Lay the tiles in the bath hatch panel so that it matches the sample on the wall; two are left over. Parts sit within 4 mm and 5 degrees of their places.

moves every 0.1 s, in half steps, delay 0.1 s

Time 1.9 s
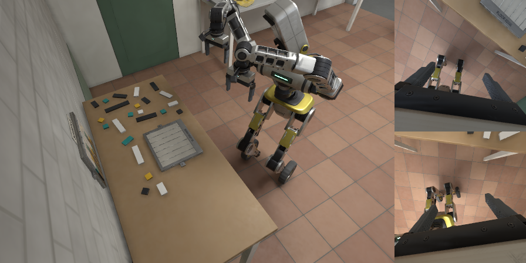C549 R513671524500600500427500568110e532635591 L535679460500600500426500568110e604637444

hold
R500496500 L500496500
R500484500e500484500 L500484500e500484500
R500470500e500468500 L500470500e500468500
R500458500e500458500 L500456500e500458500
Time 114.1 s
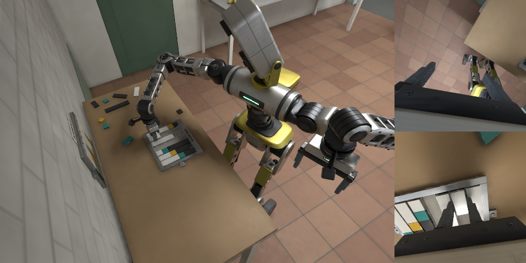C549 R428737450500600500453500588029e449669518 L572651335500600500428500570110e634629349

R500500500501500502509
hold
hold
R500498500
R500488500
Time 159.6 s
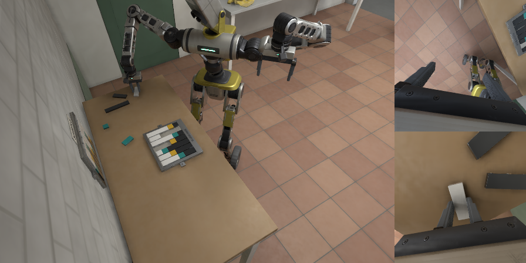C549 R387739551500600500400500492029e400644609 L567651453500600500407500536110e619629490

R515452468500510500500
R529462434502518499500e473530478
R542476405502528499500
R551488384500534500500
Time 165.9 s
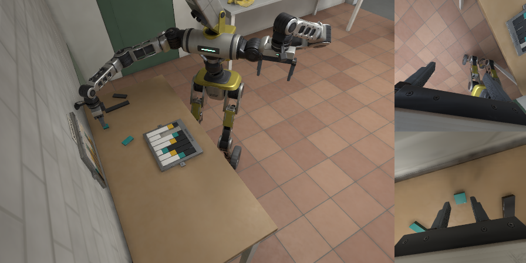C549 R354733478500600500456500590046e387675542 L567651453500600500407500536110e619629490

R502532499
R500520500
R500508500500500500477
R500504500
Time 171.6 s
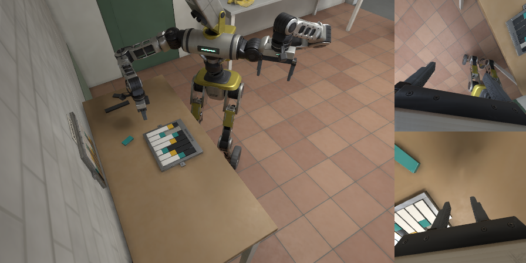C549 R410729486500600500475500597046e385677551 L567651453500600500407500536110e619629490

R415500597500520500500
R413500598502520499500
R413500598503522501500
R413500598501522502500
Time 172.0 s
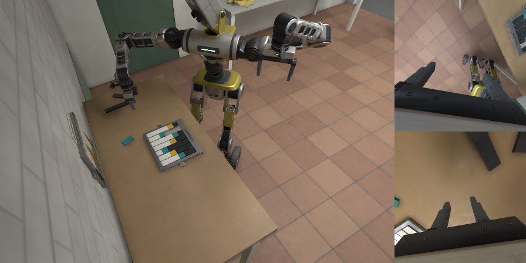C549 R391729508501600500491500600046e383667576 L567651453500600500407500536110e619629490

R414500600500522500500
R414504600500522500500
R415506594500520500500
R421510587500518500500
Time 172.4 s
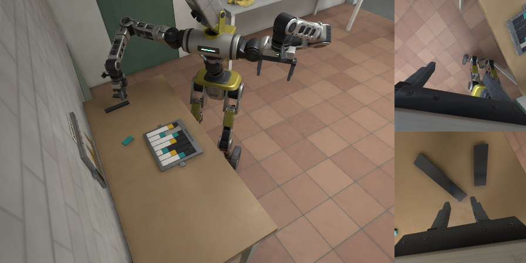C549 R373729529500600500507500600046e389654594 L567651453500600500407500536110e619629490

R438512572501516502500e516486528
R459510548503510501500e509494513
R479506524500506500500e504494504
R492504511e502502504
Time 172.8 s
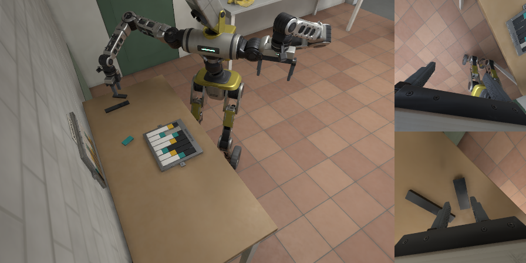C549 R361732542500600500517500599046e393649601 L567651453500600500407500536110e619629490

Re501500502
hold
hold
hold
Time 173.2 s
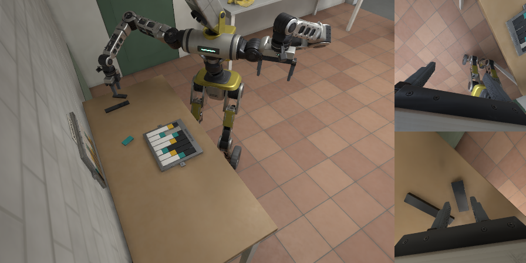C549 R360732543500600500518500598046e393649601 L567651453500600500407500536110e619629490

R502518499
R503536501
R503540501
R500532500
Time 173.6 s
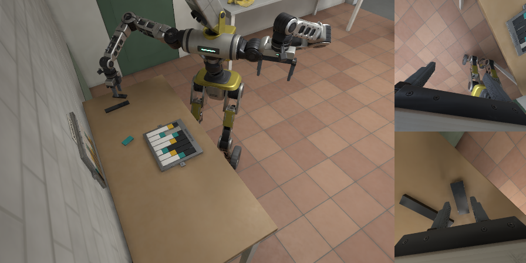C549 R361737543500600500518500598046e392650600 L567651453500600500407500536110e619629490

R500520500
R502510499501500502477
hold
R500500500
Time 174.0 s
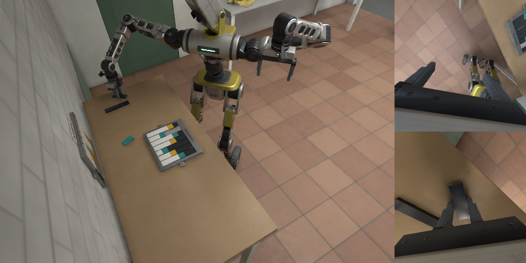C549 R361740543500600500518500598029e391651599 L567651453500600500407500536110e619629490

hold
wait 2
R500488500500500500490
R502474499
R512458489500498500500
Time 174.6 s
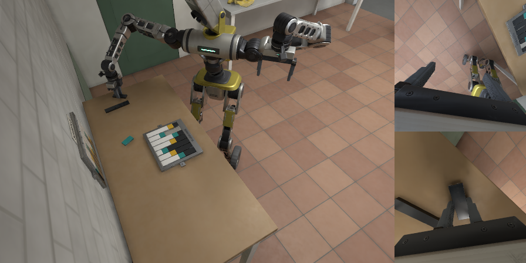C549 R361740543500600500518500598029e392651599 L567651453500600500407500536110e619629490

R526452476500494500500
R551460454500488500500
R577474434501484497500
R594488419501480497500
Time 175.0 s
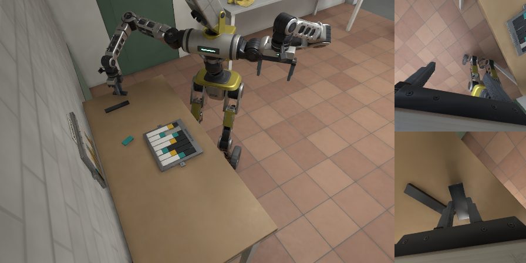C549 R367731538499600500513500599029e392650600 L567651453500600500407500536110e619629490

R599496412500480500500
R602498410500478500500
R602500410499478498500
R602500410499478498500e475564403
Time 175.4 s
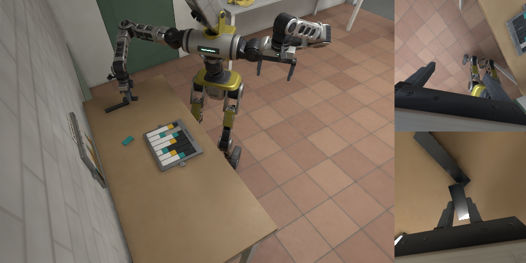C549 R385729522500600501501499600029e387659589 L567651453500600500407500536110e619629490

R602500410500480500500
R604498409498478501500
R604500409499478498500
R602500410499478498500
